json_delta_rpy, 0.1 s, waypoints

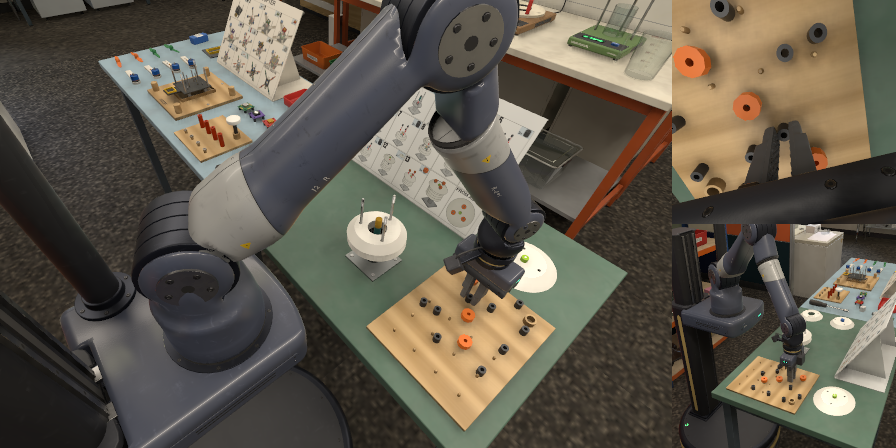R 480 -200 29, -1 0 -100, 1 100 0, 13. Base. Camera 11 -330 644, 45 52 -72, 77 -64 2

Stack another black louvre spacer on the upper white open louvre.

{"arm": {"position": {"x": -0.1, "y": -0.1, "z": 4.1}, "rotation": {"roll": -0.1, "pitch": 0.1, "yaw": -0.7}, "grip": 0.08}, "base": {"forward": 0.2, "left": -0.4, "turn_left": 0.0}}
